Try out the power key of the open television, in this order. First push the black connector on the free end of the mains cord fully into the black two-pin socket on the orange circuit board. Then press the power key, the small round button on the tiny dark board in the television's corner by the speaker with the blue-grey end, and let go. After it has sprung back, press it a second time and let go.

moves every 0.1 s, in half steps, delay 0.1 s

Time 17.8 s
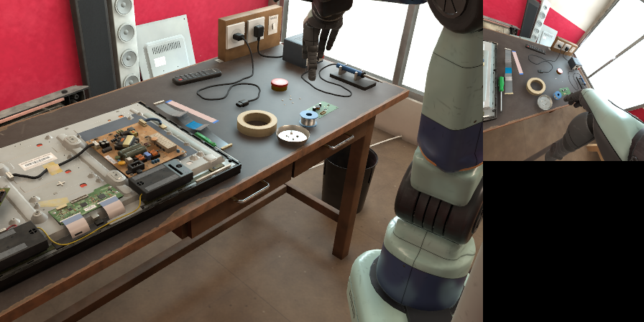C533 R540598500500600500503500600096t515488623i521606624m504606625r487607622l472604602e564525382

hold
Rm500498500
Ri498500500m500481499r500489501l500498501
Ri496500500m500456485r500458494l502476507
Ri495500500m502444462r502436467l506446496
Rm502457456r503448447l507438468
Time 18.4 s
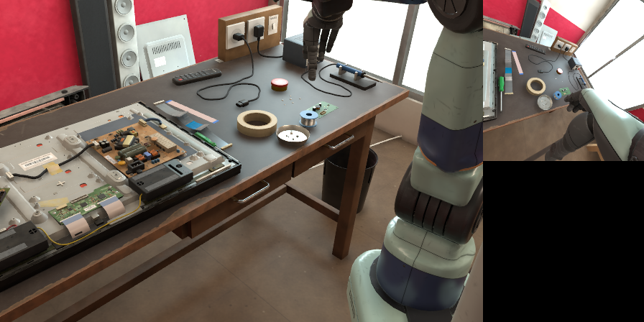C533 R540598500500600500503500600087t515488623i518605624m504574618r487579621l473591608e564525382

Ri498500500m502481468r502476454l504461454
Rm501495486r501496475l502487462
Rm500499494r500500493l500501483
Rt500501500i499499500m500500495r500500497l501500495
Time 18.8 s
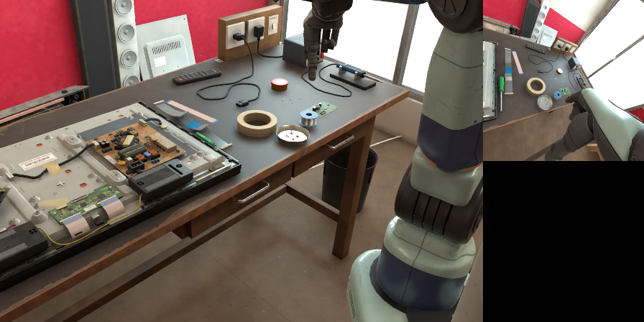C533 R540598500500600500503500600072t515488623i516605624m506543578r490540568l478539562e564525382

R498504507499498502500t500511501i499489501l501500498
R495510520499496504500t500512501
R490520545496490509500t500515501i500485501r500500499l500500499
R483534571494484514500t500513500i500487500
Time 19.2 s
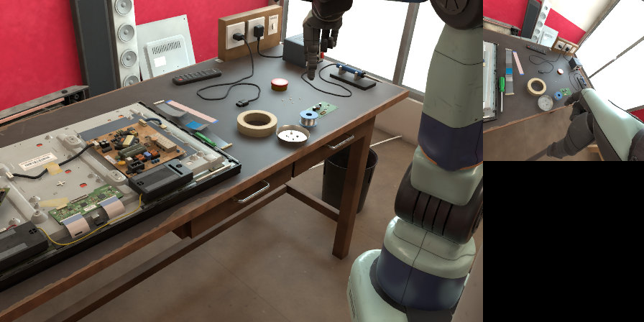C533 R539599502498600499502501600053t515500624i515593625m506544574r490540567l479539560e566524385

R478542590493478519500t500513500i500487500
R476546596493476521500t500513500i500488500e668482693
R476542596494476523500t500508500i501493500e661502691
R473546601495476524500t500501500i500498500e637526687
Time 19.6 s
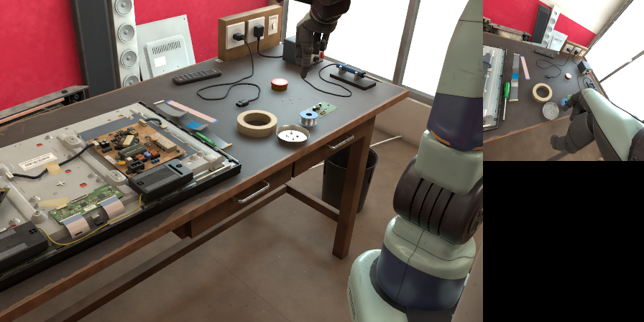C533 R536605515489599495490504599031t515515624i515578625m506544574r490540566l479539560e588520411

R467558618491472527500t500502500i500497500e617552704
R464570635490470530500t500502500e611580720
R461578648489466532500t500504500
R461580655489466532500t501521496i502479495m500500499r500500499l500500499
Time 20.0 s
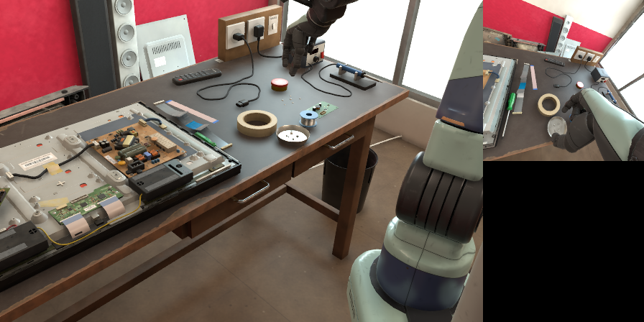C533 R530614533477596487474507596028t515517624i515575625m506544574r490540566l479539560e605529442

R462580657489464534500t500502500i500499500m501500500r500501500l501500500
R462578657489464534500i500504500m500500501
R462578657489464534500i499511502m500500501r500500501
R462578657489464534500
